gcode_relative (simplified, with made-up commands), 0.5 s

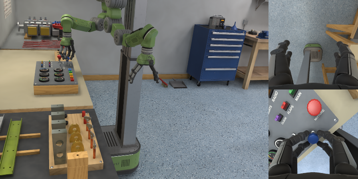R 367 36 120, 0 0 -100, -73 -68 0, 20, tips 18 -18 147, 18 18 147, -18 18 147, -18 -18 146. L 4 633 168, 0 0 -100, 100 -3 0, 126, tips 18 74 147, 18 -74 147, -18 -74 147, -18 74 147. Base. Camera 486 1888 647, -30 -88 -37, -95 29 9

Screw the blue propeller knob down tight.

T1 G91 G1 X0.6 Y-0.6 Z0.8 A0.0 B0.2 C55.3 S20.3
